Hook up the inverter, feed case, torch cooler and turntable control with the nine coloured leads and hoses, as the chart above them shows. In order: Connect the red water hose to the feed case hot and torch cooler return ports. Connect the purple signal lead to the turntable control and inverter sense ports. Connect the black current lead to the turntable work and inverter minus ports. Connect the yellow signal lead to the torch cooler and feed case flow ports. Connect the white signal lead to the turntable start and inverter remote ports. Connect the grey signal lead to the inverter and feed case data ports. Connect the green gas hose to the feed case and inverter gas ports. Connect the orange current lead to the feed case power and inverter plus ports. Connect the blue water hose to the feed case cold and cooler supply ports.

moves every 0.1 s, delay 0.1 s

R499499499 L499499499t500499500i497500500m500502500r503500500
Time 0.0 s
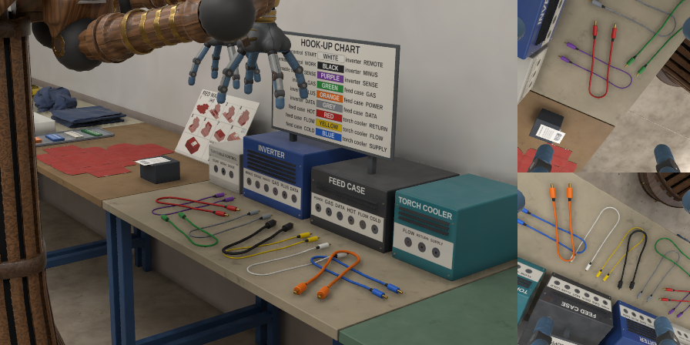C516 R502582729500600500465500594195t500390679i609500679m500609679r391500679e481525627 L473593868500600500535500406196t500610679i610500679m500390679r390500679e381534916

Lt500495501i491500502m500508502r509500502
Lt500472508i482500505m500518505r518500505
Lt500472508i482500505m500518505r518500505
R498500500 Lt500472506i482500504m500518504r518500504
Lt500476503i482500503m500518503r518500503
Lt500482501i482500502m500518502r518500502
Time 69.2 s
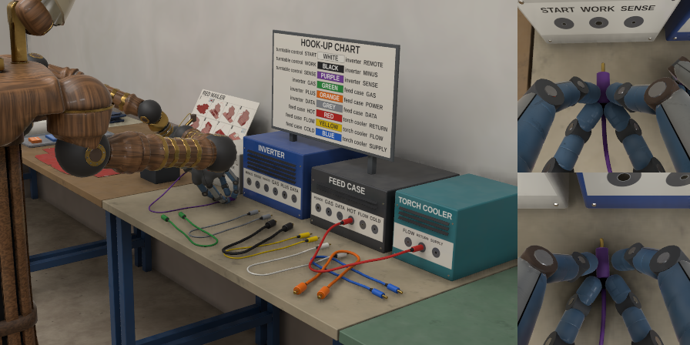C516 R472700898546582534496541409018t500478679i524500679m502515679r483499678e470630774 L444679920552577537586455474009t500518679i518499679m504489673r490504673e310590900

Rr489498507
Rm503509505r488498507
hold
hold
hold
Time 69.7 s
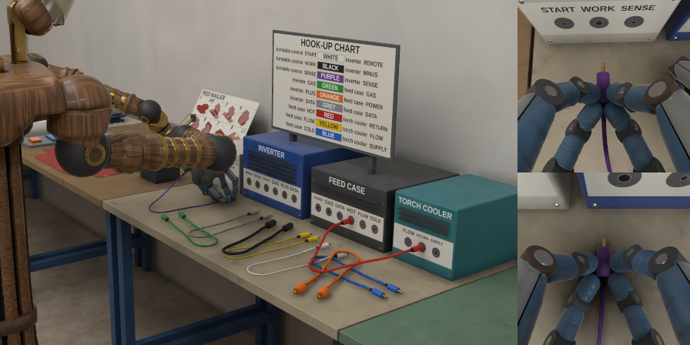C516 R472700898546582534496541409019t500478679i523500679m505516681r483497680e470630774 L444679920552577537586455474009t500518679i518499679m504489673r490504673e310590900

Rt500505500i494500500m495485492r515504492
Rm494484491r516504491
Rm495485492
Rm495493496r507505496
hold
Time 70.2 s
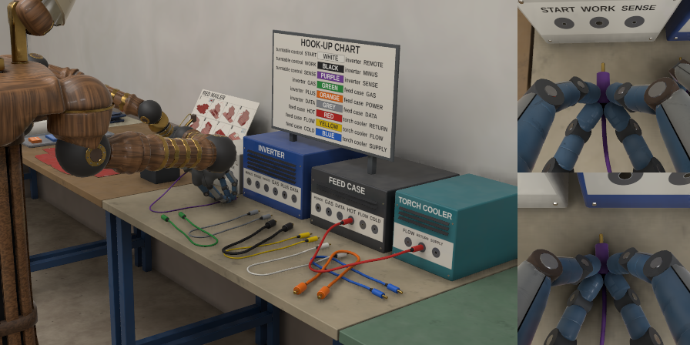C516 R472701898546582534496541409008t500482679i519499680m505509677r489496677e470631774 L444680920551577537586455474009t500518679i518499679m504489673r490504673e310590900

hold
hold
L500499499
Rm495494497r506505497
hold
hold
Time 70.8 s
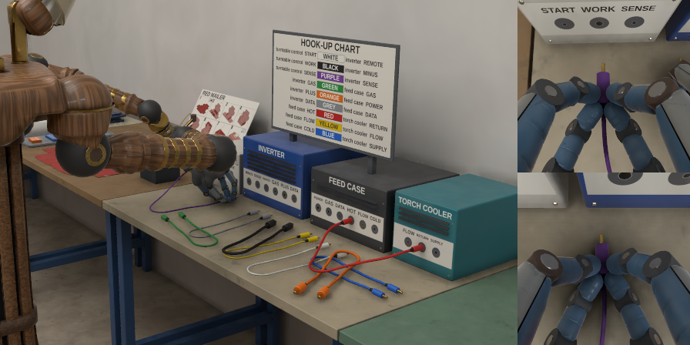C516 R472701898546582534496541409009t500482679i519499680m505510678r489496677e470631774 L444680920552577537586455474009t500518679i518499679m504489673r490504673e310590900

Rm494485490r515505490
hold
hold
Rm493487492r514506492
Rr513506492
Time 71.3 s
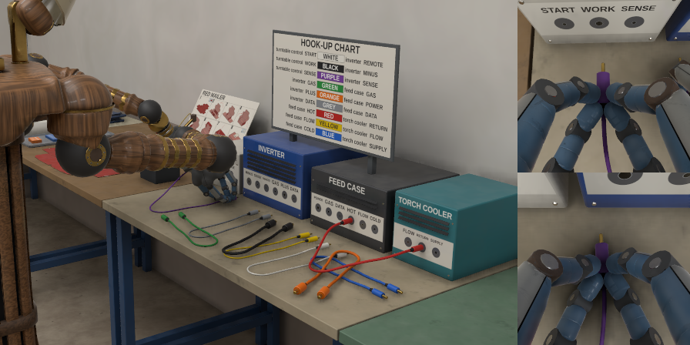C516 R472701898546582534496541409007t500482679i519499680m505509676r490496676e470631774 L444680920552577537586455474009t500518679i518499679m504489673r490504673e310590900

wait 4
R499491498 L501494499
R499483497 L502489499499500501500
R499474495 L504485498
R499468493e504490499 L506482497499499502500
R500461489500501500500 L511482496499499502500
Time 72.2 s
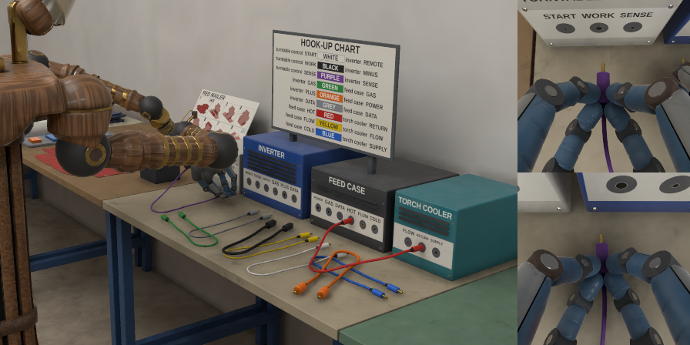C516 R472693897546582535496541409007t500482679i519499680m505509676r490496676e472626773 L446675920551578536586456475009t500518679i518499679m504489673r490504673e312585900

R502457484 L518484495499499501500
R506456478500500499500 L523497494
R512463474500500499500 L526511493501500499500
R521481480499501501500 L523521496
R529499489498501502500 L517525499501501499500
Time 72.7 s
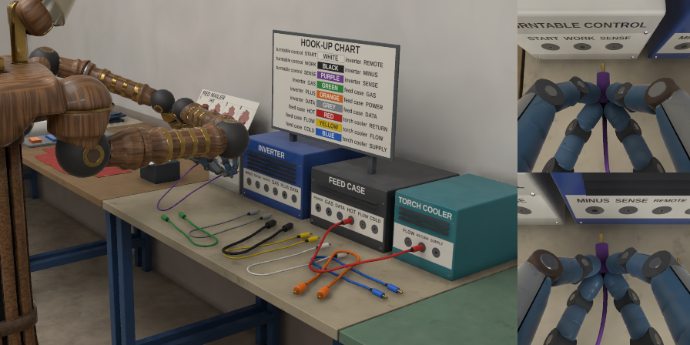C516 R475672887547581535496542409007t500482679i519499680m505509676r490496676e481617764 L457674918549579536587457476009t500518679i518499679m504489673r490504673e324588901

R526518499 L511524502e516519503
R519528504499500501500 L508520502
R512527505 L505516502
R508520504 L504512500
R504510501 L502506500
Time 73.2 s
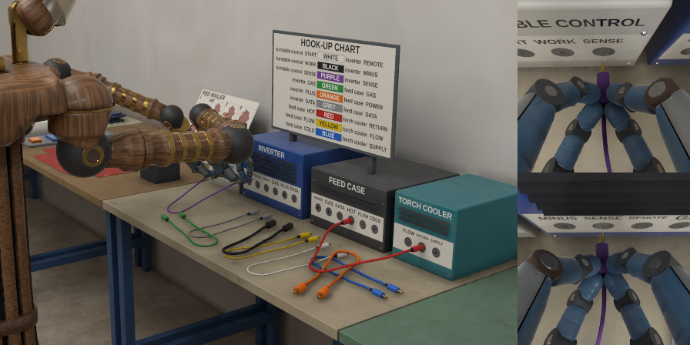C516 R487683888545583532494539408007t500482679i519499680m505509676r490496676e481623764 L462686920550579536586456475009t500518679i518499679m504489673r490504673e329596902

hold
R500499498
L499498498
hold
hold
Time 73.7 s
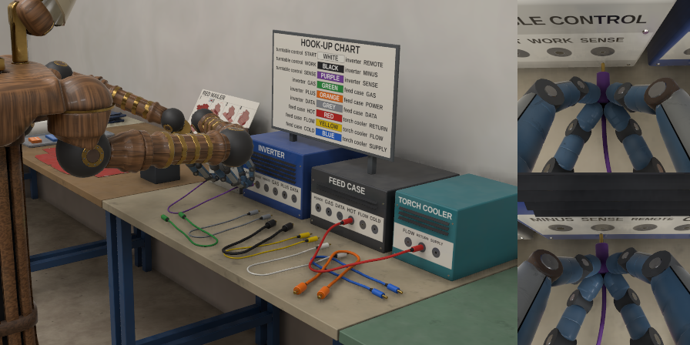C516 R487685888545583533494539408007t500482679i519499680m505509676r490496676e481623763 L463687920550579536586456475009t500518679i518499679m504489673r490504673e329597902

R499499499
hold
R499499499
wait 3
R503501499 L504498502
R506502499501499500500 L508498504501499500500
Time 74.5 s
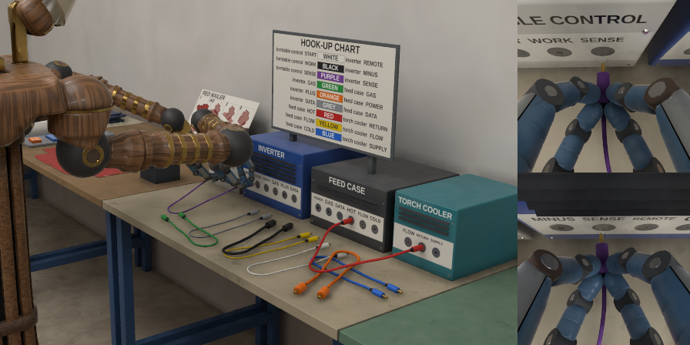C516 R487685888545583533494539408007t500482679i519499680m505509676r490496676e481624764 L463687920550579536586456475009t500518679i518499679m504489673r490504673e330597902

R506501499 L507498503
R504499500 L504498502
R502498501 L502498501
R501499501500501500500 L502499501
R501500502501503498500 L502499500t500501500i500501500
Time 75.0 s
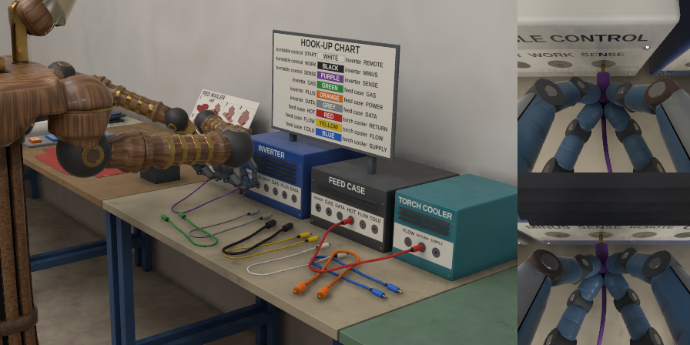C516 R490686889545583534495540408007t500482679i519499680m505509676r490496676e481624763 L466687922550578537587456475008t500517679i517499678m504490673r490503673e332597902

R500501502502505497500 L502499500
R500500501502504498500
hold
L501499500t500499500i500501501
hold
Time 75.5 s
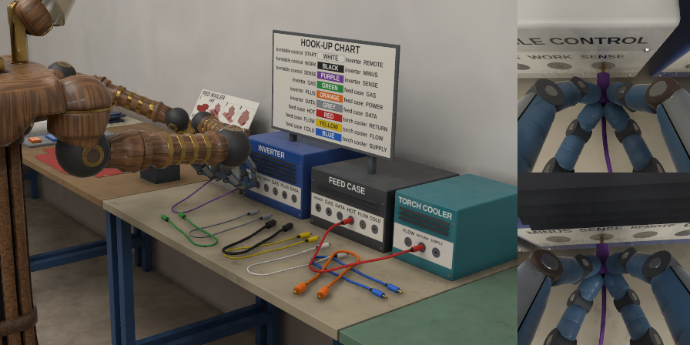C516 R489686890549581533491542410007t500482679i519499680m505509676r490496676e480624765 L466687922550578537587456475009t500518679i517500679m504490673r490503673e332597902

hold
R503499501501499499500 L503497502500500500500
R506498503501498498500 L506495504499500501500
R510496504 L509494506
R512495506 L510493507i499500499
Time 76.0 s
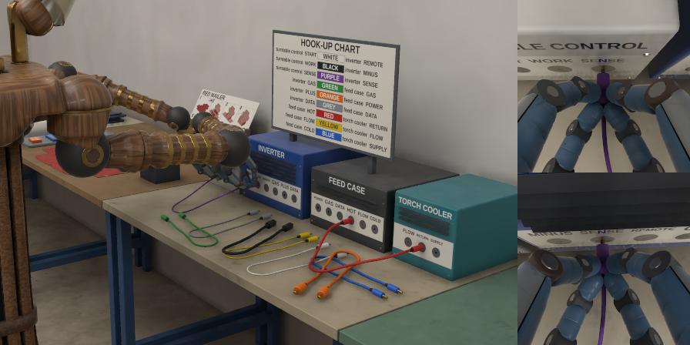C516 R490686891549580534493542410008t500482679i519499680m504509677r490496676e480624765 L467686923549579536587457476010t500517679i518500680m503488673r489502673e334596901

R514494507 L512493510m497511493r512497492
R516494508 L514494510m498513492r514499491
R515496507 L512495508m499513493r514499492
R512499505 L508497506m500515492
R505503500503500497500 L502501502503500497500r517501490
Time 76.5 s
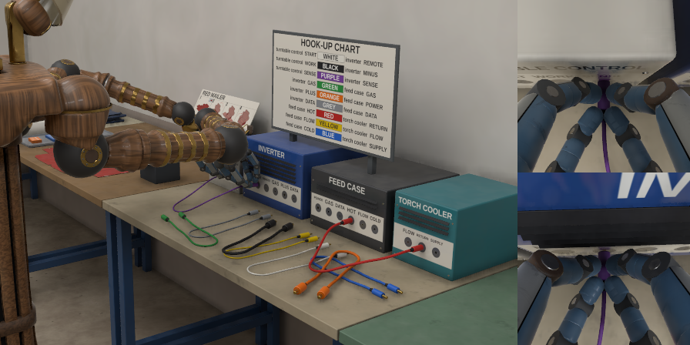C516 R492684892548581533493541409014t500482679i517500679m499516680r485502679e478623767 L469684925548580535588458477015t500517679i517500679m497482676r482497676e337595901

R499507496504500495500 L497506498504500495500
R497507495506500492500 L495507496505500493500
R496504495507500491500 L495504495506500491500e483517503
R497501496505500494500 L497501496505500493500
Lm495509494r510495493
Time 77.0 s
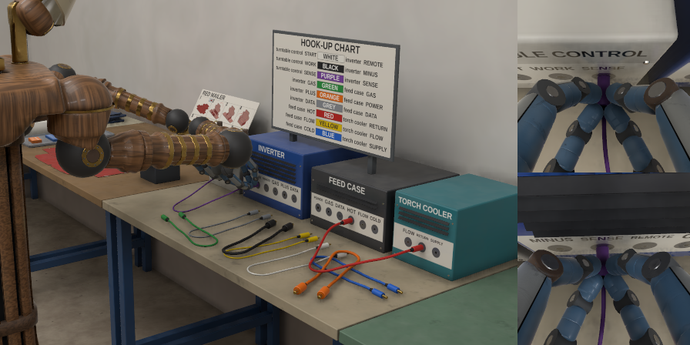C516 R491686891556573539498549413007t500482679i518499679m504509677r490496676e481625763 L468687923555573540583452473009t500517679i517500679m503489673r489503673e330601902

L500498498m494509495r509494494
hold
hold
hold
L499498498
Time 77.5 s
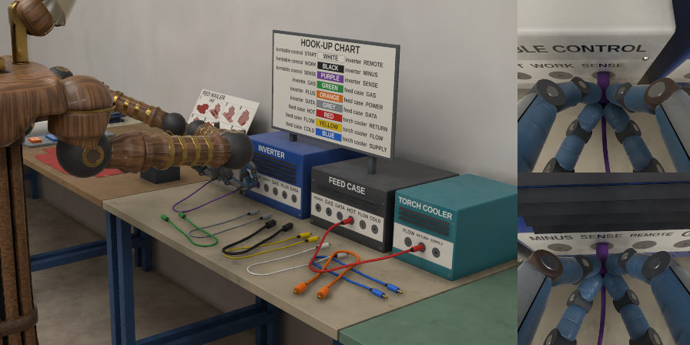C516 R491686891557572540498549413007t500482679i518499680m504509677r490496676e481625763 L468687923556572541583451473009t500517679i517500679m503489674r489503673e330601902

R498498498
L498498497
hold
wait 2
Lt500510499i507500500m500493500r493500500
hold
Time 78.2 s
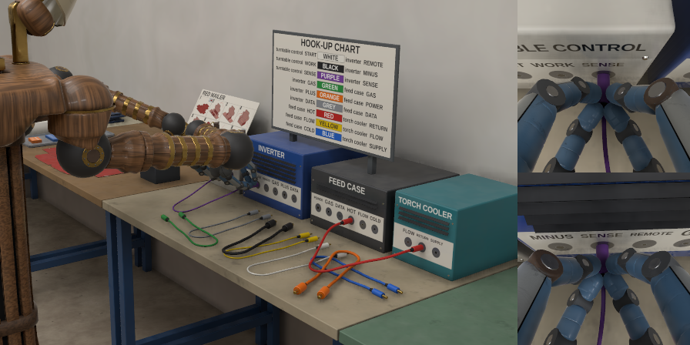C516 R491686891557572540498549413006t500482679i518499680m504508676r491496676e481625763 L468686923556572541583451473008t500517679i517500679m503490673r489503673e329601902

Lt500511499i507500500m500493500r493500500
Lt500514500i507500500m500493500r493500500
Lt500515501i507500500m498490502r490499503
Lt500512501i507500500m498489505r489498505
L500499499i507500499m498492505r493498505
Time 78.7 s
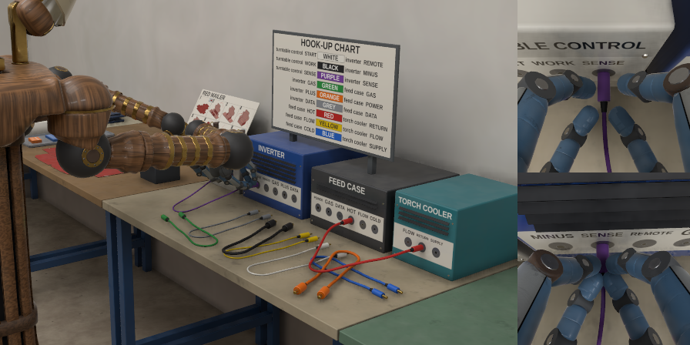C516 R491686891557572540498549413006t500482679i518499680m504507676r491496676e481625763 L467686923556572541583451473041t500539678i528500678m502478674r478502674e329601902

Li508500499m499497503
Li509500500m499499502r500499502
Li510500501m499500501
hold
hold
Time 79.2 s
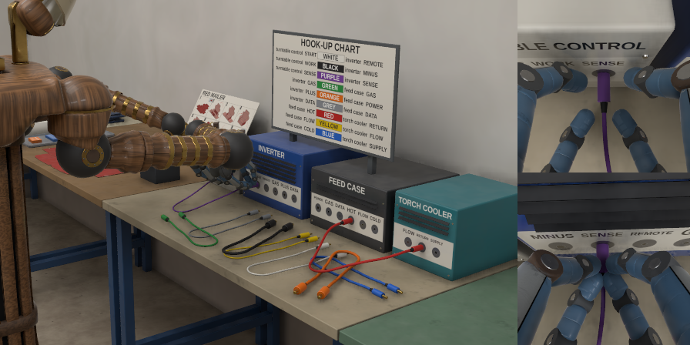C516 R491686891557572540498549413006t500482679i518499680m504507676r491496676e481625763 L467686923556572541583451473051t500542679i540500678m500472679r473500679e329601902

hold
hold
L501499499
hold
hold
hold
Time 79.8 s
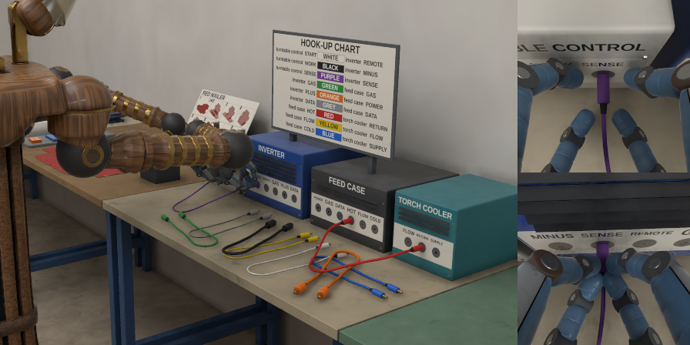C516 R491686891557572540498549413006t500482679i518499680m504507676r491496676e481625763 L468687923556572541583451473051t500542679i542500679m500472679r473500679e329601902

Rt500490499i507501500m500507501r493500501
hold
Rt500489499i507501500m500507501r493500501
Rt500486500i507501500m500507501r493500501
Rt500485501i507500500m499507501r493500501
Ri507500499m498507500r493502500
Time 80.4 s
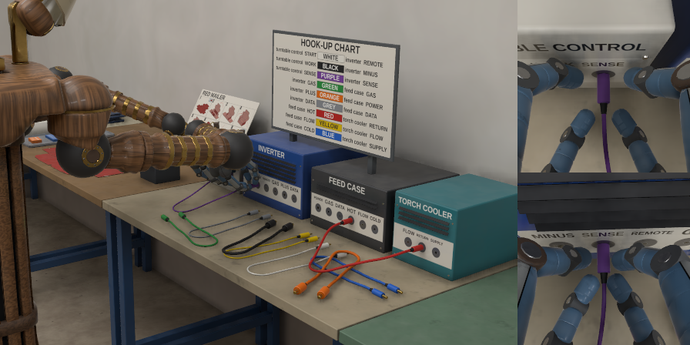C516 R490686891557572540498549413034t500463678i528500679m504516677r482496676e481625763 L468686923556572541583451473051t500542679i542500679m500472679r473500679e329601902

Ri507500500m497508501r491503502
Ri507500499m497509502r493503502
Ri509500500r495502502
Ri509500500r498502501
hold
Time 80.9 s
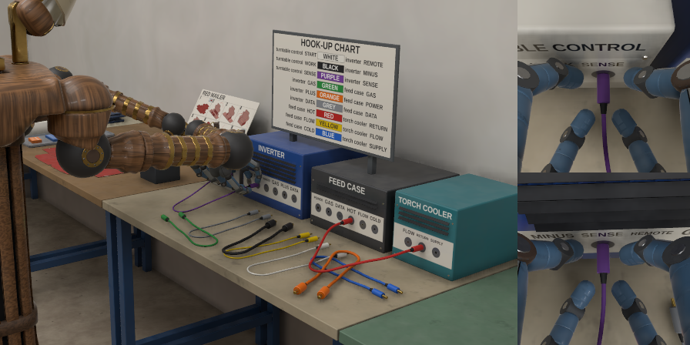C516 R491686891557572540498549413049t500458679i539500679m501527679r473499679e481625763 L468686923556572541583451473051t500542679i542500679m500472679r473500679e329601902

hold
Ri501500500
hold
hold
R501499499
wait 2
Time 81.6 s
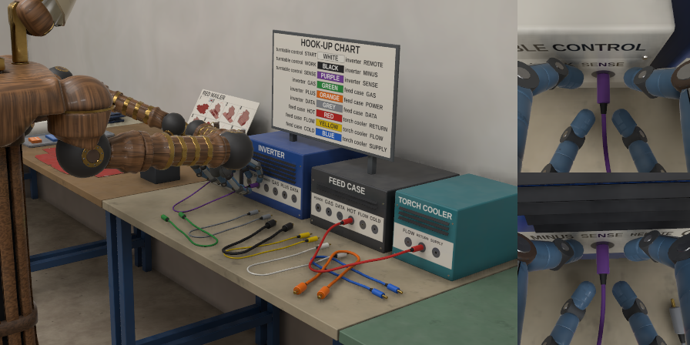C516 R491686891557572540498549413050t500458679i542500679m501527679r473500679e481625763 L468687923556572541583451473051t500542679i542500679m500472679r473500679e329601902

R499499498
hold
R500495497 L499494498500501500500
R500489495 L498487495
R501483489 L499479489
R504480482499499500500 L502473479500499501500
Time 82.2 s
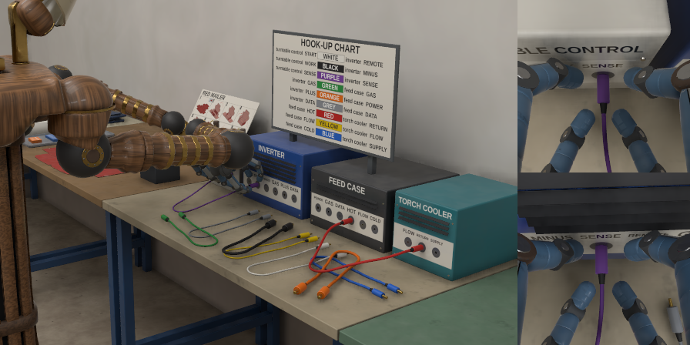C516 R491683890557572540498550413050t500458679i542500679m501527679r473500679e483623761 L467683922557572541582451472051t500542679i542500679m500472679r473500679e328598902

R509479473499498500500 L507472468500497501500
R516481464500497500500 L512476458500496500500e525486496
R520484458500496500500 L516481451500496500500
R521487456500495501500 L518486448500496501500
R521490456499495501500 L519491448500495501500
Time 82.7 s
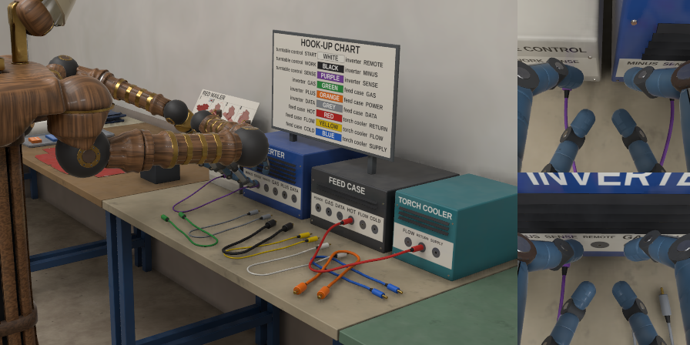C516 R498674872555572543504549413050t500458679i542500679m501527679r473500679e496619741 L473671902554572544584451477051t500542679i542500679m500472679r473500679e340591900

R522492456499495500500 L519494448500495500500
R522493457500495500500 L519496447500495500500e548500488
R523494456500496501500 L520498448500495501500
R523495455499496501500 L521499448500495501500
R524496455499495501500 L521500448500495500500
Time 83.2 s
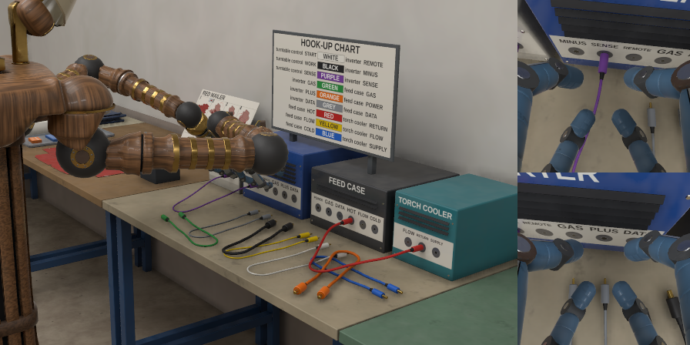C516 R510670849551572547511549414050t500458679i542500679m501527679r473500679e505617713 L483669874549573548586451485051t500542679i542500679m500472679r473500679e365592893

R523497456500495500500 L520501448500495500500
R523497456500496500500 L520502448500496500500
R523498457499496501500 L519503449500496500500
R523498457499495501500 L519505449500495501500
R522498457500495500500 L519508449500495501500
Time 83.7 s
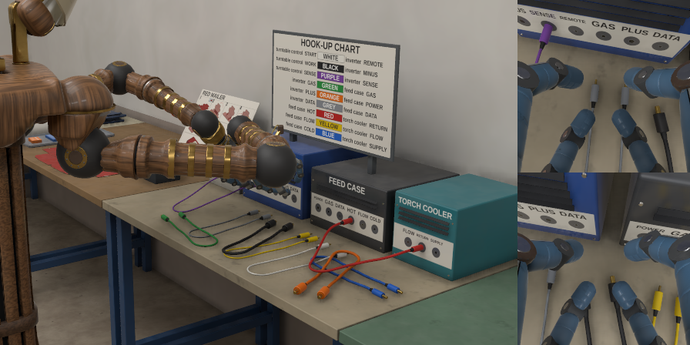C516 R522669825546573551519548414050t500458679i542500679m500527679r473500679e506616683 L494671846545573552587452493051t500542679i542500679m500472679r473500679e392596878

R523499457500495500500 L519510450500496500500
R521499460500495501500 L516515456500496500500
R519499464500496501500 L512521466500497500500
R513499475 L507519479500498499500
R505499490499499500500 L502509492
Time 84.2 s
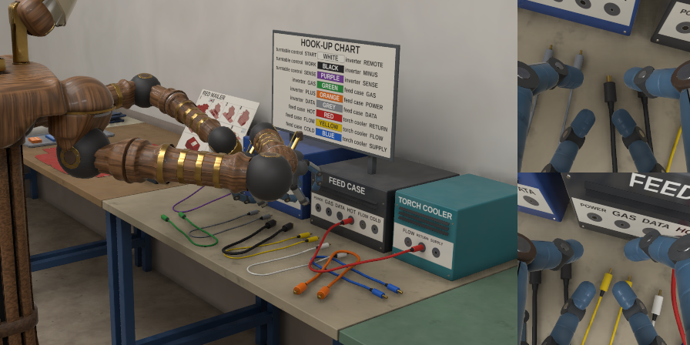C516 R534669803541573555525549417050t500458679i542500679m501527679r473500679e501616660 L503679823540573555588453500051t500542679i542500679m500472679r473500679e410604862

hold
hold
hold
R499499499
L500501501
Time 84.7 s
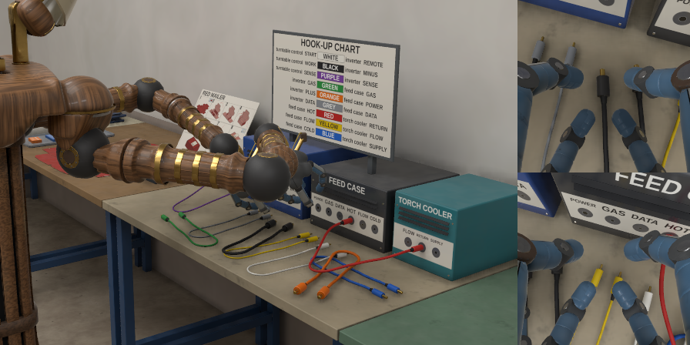C516 R535669802541573555526548416050t500458679i542500679m500527679r473500679e501615659 L503680822540573555588452500051t500542679i542500679m500472679r473500679e410604861

L505512509500498500500
L510524516500496500500
L509532514500497500500
L504533508
L500527504500499499500
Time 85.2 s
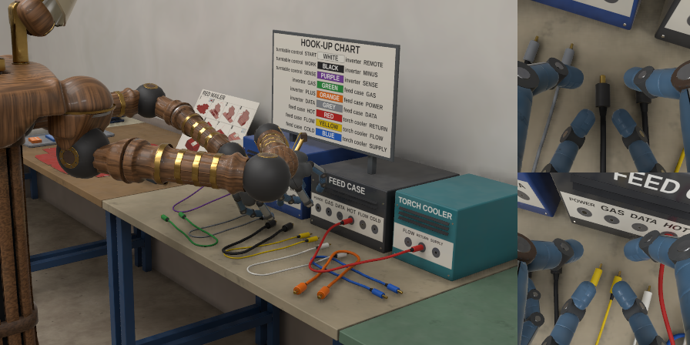C516 R535669802540573555526548416050t500458679i542500679m500527679r473500679e501615660 L507692827537573557588452504051t500542679i542500679m500472679r473500679e411612860

L499519501
L499510500
hold
Lm498498501r497499501
Lm497497502r495498502
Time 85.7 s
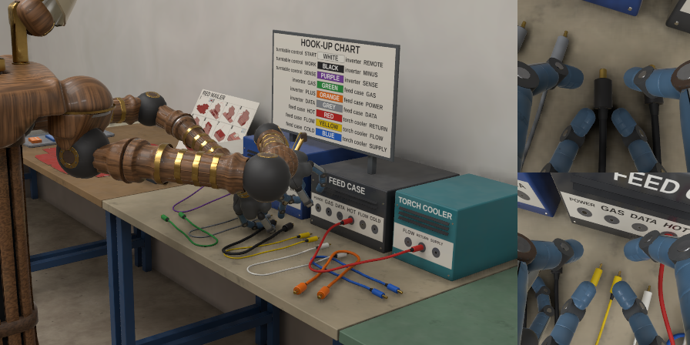C516 R535669802541573555526548416050t500458679i542500679m501527679r473500679e501615660 L507699828537573557587452505049t500542679i542500679m501474678r474501678e412615859

Lt500488500i493500501m497507500r507498500
Lt500490503m498507500r508499500
Lt500489502i493500502
Lt500488499i493500501m499504500
Li493500501r503499500
Li491500499m498503500r503499500
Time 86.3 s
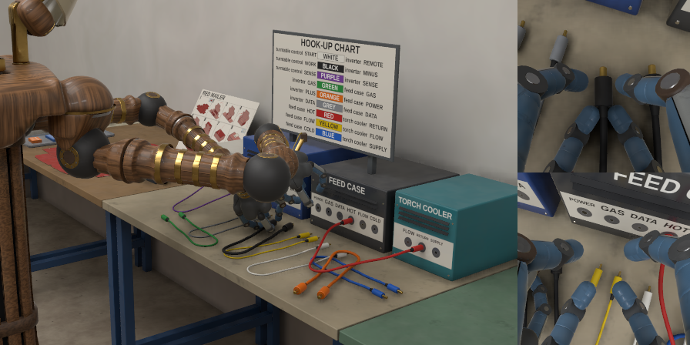C516 R535669802540573555526548416050t500458679i542500679m500527679r473500679e501615660 L507699828537573557588452505027t500526680i534500681m500480679r481500679e412615859

Li489500498m498504500r505498499
hold
Lm497504499r506498499
Lm497504499
Lm497505499
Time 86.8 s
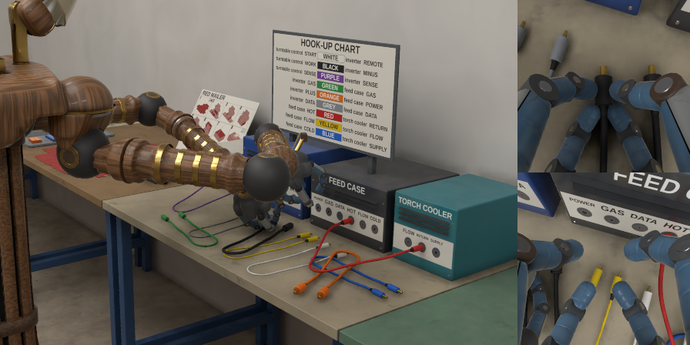C516 R535669802541573555526548416050t500458679i542500679m500527679r473500679e501615659 L507699828537573557587452505022t500522679i522500679m500481680r482501680e412615859

hold
hold
hold
hold
L498500501
L498500502
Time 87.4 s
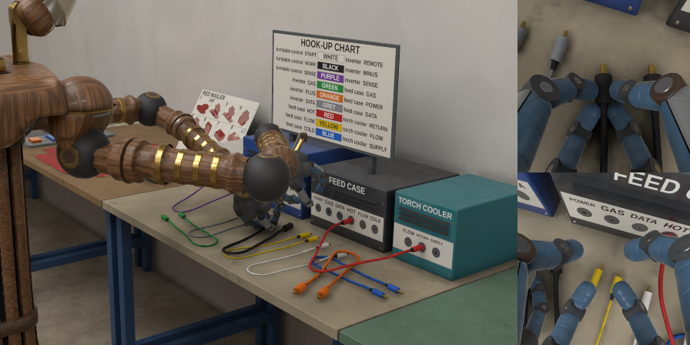C516 R535669802540573555526548416050t500458679i542500679m500527679r473500679e501615659 L507699828537573557587452505021t500522679i522500679m500482681r482501681e412615859

hold
hold
hold
Lt500498500i498500500m500516491r516498491
hold
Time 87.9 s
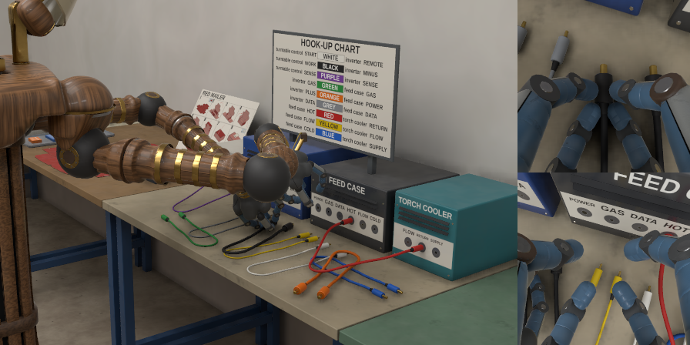C516 R535669802541573555526548416050t500458679i542500679m500527679r473500679e501615659 L507699828537573557587452505020t500522679i522500679m501483681r483502680e411615860

Lm498515492
Lm494509495r509493495
Lt500499500i498500500m493508496r508492496
Lt500498500i497499500
Lt500497500i496499499r508493496
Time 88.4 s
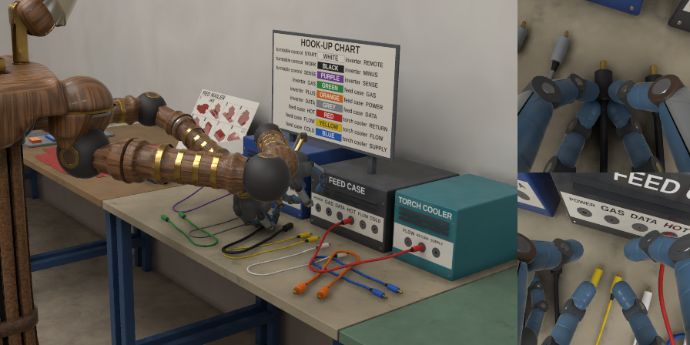C516 R535669802540573555526548416050t500458679i542500679m500527679r473500679e501615659 L507699829537573557587452505014t500520679i520500679m504487678r487505678e411616860

hold
hold
hold
R495501502 L495491501
R491503505 L491481502
